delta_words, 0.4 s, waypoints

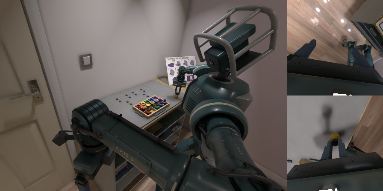R 345 582 1066, 0 100 0, 96 0 -27, 18. L -95 404 228, 0 100 0, 28 0 96, 110. Base. Camera 650, 4 51 86, 100 -8 0

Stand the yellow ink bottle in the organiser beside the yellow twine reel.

R left 65 up 79 near 62 tipaway 0 close 18 B500500500
